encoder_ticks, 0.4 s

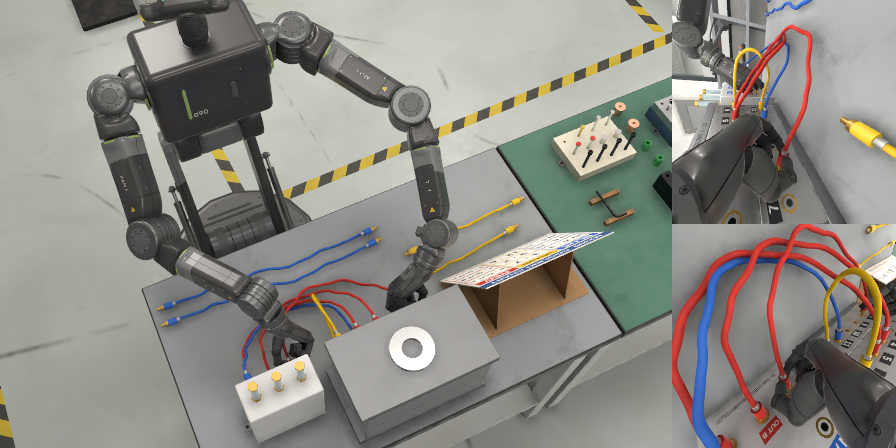R joints 56 7 -48 59 37 -64 -82, 658 -62 60, 67 -32 -66, -8 86 -50, 4, tips 20 33 106, 19 59 108, 6 45 62, -11 43 56, -22 42 50. L joints 77 38 -102 52 -26 39 43, 653 246 58, 65 -9 -76, 13 99 -1, 3, tips 20 -33 106, 18 -58 108, 6 -45 63, -10 -43 56, -22 -42 51. Torso joints 341. Base. Camera 1213 -183 1745, -45 19 -87, 41 91 -1
2682,2125,1505,2718,2467,1319,1111,4,20,33,106,19,59,108,6,45,62,-11,43,56,-22,42,50,2921,2485,887,2636,1751,2497,2536,3,20,-33,106,18,-58,108,6,-45,63,-10,-43,56,-22,-42,51,341,0,0,2048

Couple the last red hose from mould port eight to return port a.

2686,2121,1506,2706,2470,1323,1105,0,19,41,102,20,51,104,6,44,63,-11,44,55,-22,42,50,2919,2475,889,2618,1753,2505,2533,0,19,-49,97,21,-44,98,6,-45,63,-11,-44,55,-22,-42,51,341,0,0,2048
